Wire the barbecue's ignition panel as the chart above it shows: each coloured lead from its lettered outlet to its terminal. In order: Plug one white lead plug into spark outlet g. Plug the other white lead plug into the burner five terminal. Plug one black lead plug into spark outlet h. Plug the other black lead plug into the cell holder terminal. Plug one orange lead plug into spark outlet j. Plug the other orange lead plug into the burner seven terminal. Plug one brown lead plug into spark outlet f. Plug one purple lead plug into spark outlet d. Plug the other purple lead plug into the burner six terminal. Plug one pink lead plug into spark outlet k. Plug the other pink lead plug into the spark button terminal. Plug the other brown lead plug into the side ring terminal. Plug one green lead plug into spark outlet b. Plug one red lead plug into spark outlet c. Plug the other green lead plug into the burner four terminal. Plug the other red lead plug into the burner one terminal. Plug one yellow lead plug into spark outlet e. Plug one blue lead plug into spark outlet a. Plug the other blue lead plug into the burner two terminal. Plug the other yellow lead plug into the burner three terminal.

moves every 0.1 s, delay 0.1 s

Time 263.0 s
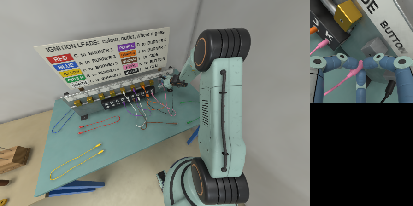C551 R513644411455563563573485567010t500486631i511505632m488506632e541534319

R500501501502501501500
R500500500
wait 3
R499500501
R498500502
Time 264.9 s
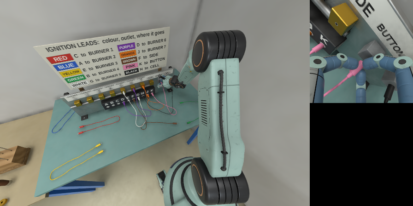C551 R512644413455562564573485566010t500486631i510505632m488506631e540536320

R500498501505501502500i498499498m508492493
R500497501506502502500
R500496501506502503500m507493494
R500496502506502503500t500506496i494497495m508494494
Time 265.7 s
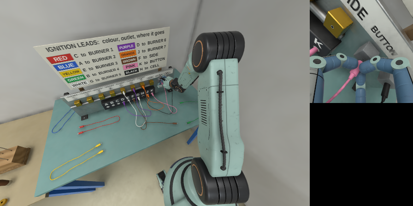C551 R512642414455551573577480561007t500485631i505502626m487506632e540537321

R499499503
R499500503
Ri499500500
hold
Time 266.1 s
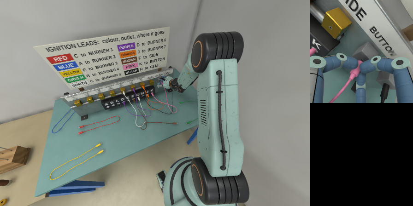C551 R512642415455551573577480561007t500485631i505503627m488506632e540537321

Ri500500501
hold
R499499502
R499499503t500505497m506494496
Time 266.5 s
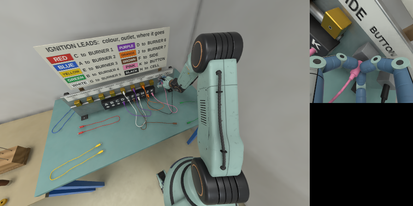C551 R512642415455551573577480561007t500485631i506503628m487506632e540537321

R499499502t500502499m502498499
R500499501t500499500i501500500m499501500
R500500500t500497500i502501500m498501500
Rm498501500
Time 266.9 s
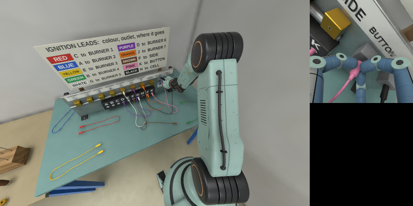C551 R512642415455551573577480561010t500484632i506503628m486507632e540537321

R500500498
R501500496t500501500
R502500493503501501500t500501500i504503501
R503501491506502502500
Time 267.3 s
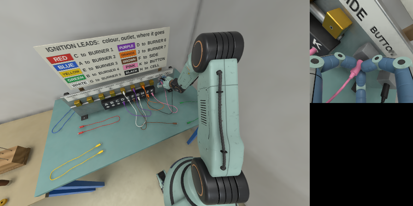C551 R512642413455549574577480560012t500483632i508504628m485508632e540537321

R504502490507502503500
R504502490506503503500
R503501493504502501500i502501501
Ri503501502m500501500
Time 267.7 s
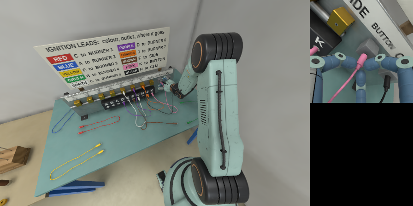C551 R514643409456542580580477556015t500483632i511507629m485508632e541537322

Rt500499501i503502503
hold
Rt500505501i498499502m504498501
Ri497498501
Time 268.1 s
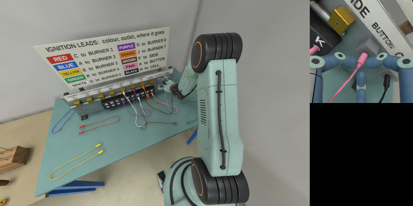C551 R514643409456541580580477556017t500483633i514508632m485508632e541538322

R500500499t500505500i496497500m504498500
R499500500t500505500i496497500m505497500
R499500501t500505500i495497500m505497500
R499500502t500505500m505497500
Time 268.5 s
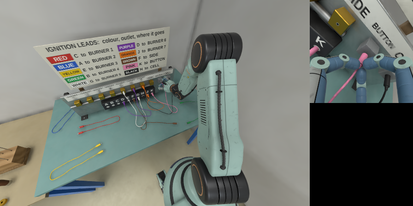C551 R514643409456542580580477556005t500490633i509505633m490506633e540538322

R499500503t500500499i495498500m500500499
R498499505t500499499i495497500
R497499506t500505497i496498497m506496496
R497500506t500506497i496498496m508496496
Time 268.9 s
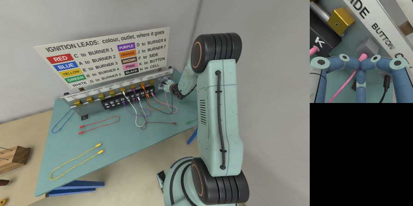C551 R513642410456542580580477556004t500489633i505503633m488506633e540538322

R497500508
R496500509t500506497
R496500510
R496501510
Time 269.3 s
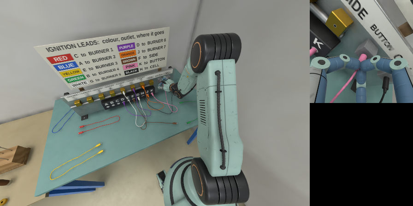C551 R513642412456542580580477556002t500490633i504503631m490507633e540538323

R496500509i497498498m508494496
Rt500507497i497498497m509494495
hold
Rt500508496i496497496m511493494
hold
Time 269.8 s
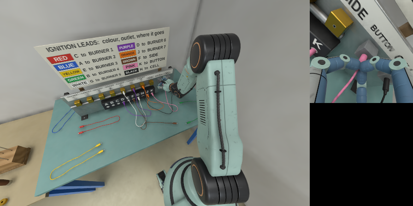C551 R513642412456542580580477556002t500490632i503503631m489507632e540538323

Rt500506497i497498497m508495496
R498500506t500502499i499499499m503498499
R499500502t500499500i501501500m499500500
R500500501t500497500i503502500m497502500
R500500500t500499500i501500500m499501500
R501498497t500497500i502501500m498502500
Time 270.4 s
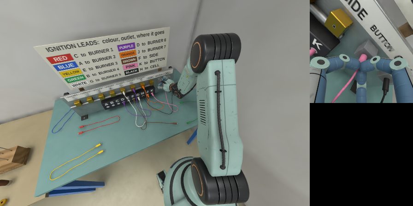C551 R513642411456541580580477556005t500488632i505504630m488507632e540538322

R503495494t500494500i509505501m495503500
R506490489t500491500i512507501m494503500
R509487482
R514489467495503501500i506503501
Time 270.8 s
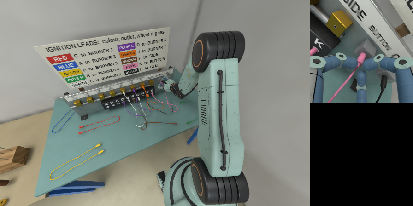C551 R515639408456541580580477556020t500481632i514508631m483510632e541534318

R517493455490506502500i503501501
R514498454485509505500
R510501460481512507500
R507504467480514508500
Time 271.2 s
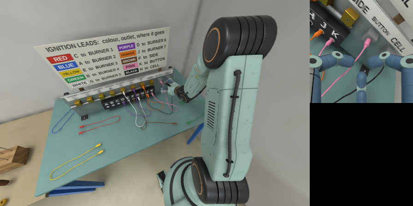C551 R521637390462552576586490550026t500479632i518510632m482511632e542523305

R505505471480515508500
R504506473480516508500
R504506474481517507500
R503507475481518506500
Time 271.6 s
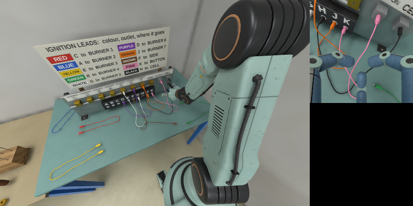C551 R524639377471569566595513528026t500479632i518510632m482511632e541517295

R502507477482519505500
R501508479483520503500
R501509479484520502500
R501510480485521501500
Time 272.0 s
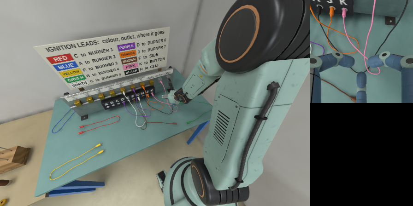C551 R525643366484583553597522495026t500479632i518510632m482511632e538515290

R501509483486519501500
R499506489491512501500
hold
hold
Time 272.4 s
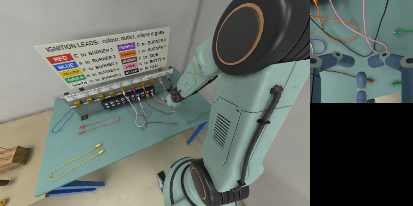C551 R526646360493591542593521470026t500479632i518510632m482511632e537515289

hold
R499501498498501500500
R499505492494509499500
R499509486491517497500
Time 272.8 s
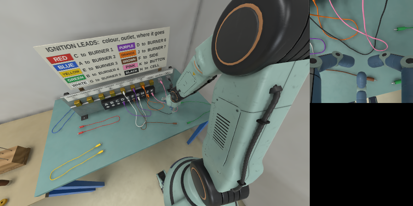C551 R526647358496592538591519464026t500479632i518510632m482511632e536515289

R499512484491521494500
R499513484491523493500
R498515483491524492500
R498516484491523490500
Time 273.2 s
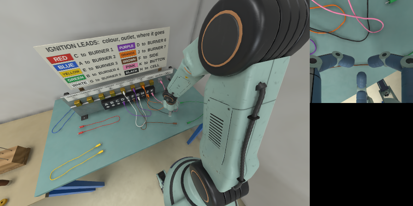C551 R526653351516596524575504434026t500479632i518510632m482511632e531518293

R497518484493522488500
R497520485495522487500
R497524486496521485500
R497529488497518483500
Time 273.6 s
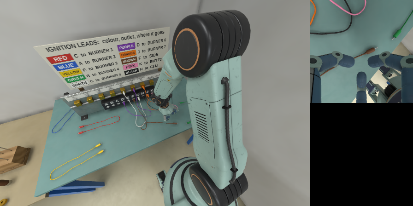C551 R526661344540591507549485414026t500479632i518510632m482511632e520526304

R498531491497512486500
R499529494496504493500
R500519497496500497500
R500507499
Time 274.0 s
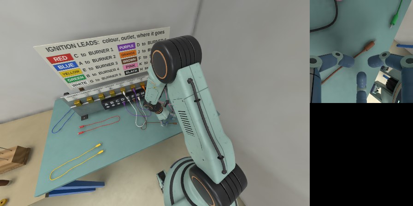C551 R526672340553585497537474411026t500479632i518510632m482511632e511538313

hold
hold
R516506499500498501500
R532511498500495501500
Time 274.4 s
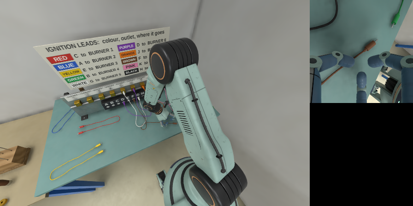C551 R528673340553585498539474412026t500479632i518510632m482511632e512539314

R531513497500494500500
R520512497500495500500
R511511498
R505510500
